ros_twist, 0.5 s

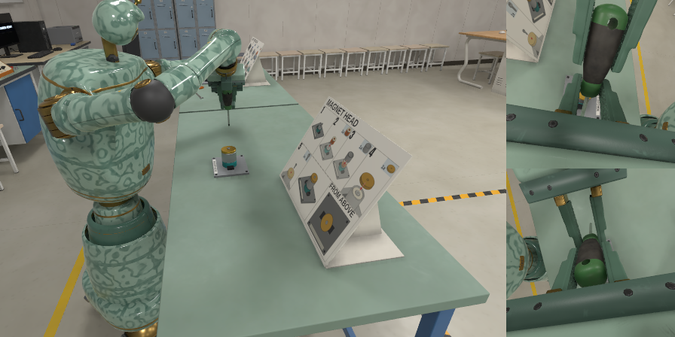R 474 48 248, -14 52 -84, 97 25 -1, 32. L 468 72 214, 20 -78 -59, -97 -25 1, 26. Base. Camera 739 -954 540, -16 86 -48, 99 17 -2

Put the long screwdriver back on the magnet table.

right_twist: {linear: {x: 0.000, y: -0.002, z: 0.004}, angular: {x: 0.00, y: -0.01, z: 0.00}}
right_gripper: {position: 0.056}
left_twist: {linear: {x: 0.001, y: 0.001, z: 0.001}, angular: {x: 0.00, y: 0.01, z: 0.00}}
left_gripper: {position: 0.000}
cmd_vel: {linear: {x: 0.000, y: 0.000}, angular: {z: 0.000}}
